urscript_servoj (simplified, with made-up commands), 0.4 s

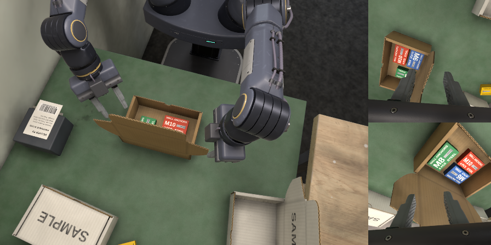R joints -11 36 -5 70 4 58 -40, 618 -112 979, 27 37 -89, -71 70 8, 44. L joints -12 63 -46 13 36 108 -72, 653 159 1023, 0 -25 -97, 96 28 -8, 44. Torso joints 427. Base. Camera 843 142 1629, -34 -9 -93, -28 96 1
right: servoj([-0.1984, 0.6356, -0.0809, 1.2153, 0.0611, 1.0119, -0.7028])
right: rq_move(152)
left: servoj([-0.2150, 1.0951, -0.8039, 0.2253, 0.6356, 1.8879, -1.2588])
left: rq_move(152)
set_torso([0.427])
set_base([0.000, 0.000, 0.0000])

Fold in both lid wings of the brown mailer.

right: servoj([0.0024, 0.6821, 0.0376, 1.0009, 0.1288, 1.2845, -1.0953])
left: servoj([-0.2143, 1.0961, -0.8037, 0.2230, 0.6358, 1.8890, -1.2581])
